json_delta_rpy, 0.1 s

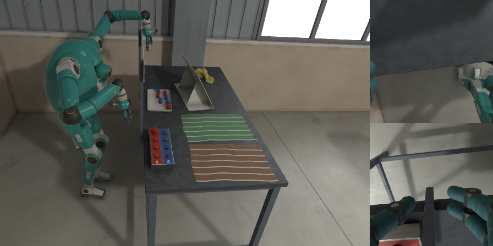R 366 -298 82, 19 2 -98, -13 99 -1, 37, tips 0 -28 145, 12 27 146, -12 27 147. L 372 485 266, 13 0 -99, 1 -100 0, 126, tips 0 75 145, 12 -74 147, -12 -74 147. Base. Camera 689 -1720 1060, 1 83 -56, 100 4 9

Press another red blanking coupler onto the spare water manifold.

{"right": {"position": {"x": -2.2, "y": 16.3, "z": -1.5}}}
